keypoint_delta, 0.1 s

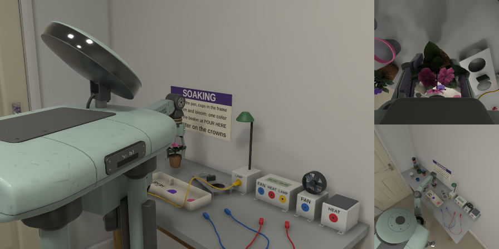R -52 497 1516, 0 100 -1, 99 0 -15, 62. Base. Camera 603, 0 23 97, 100 0 0

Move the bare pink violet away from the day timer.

R498518502506500501496500503 B500500500
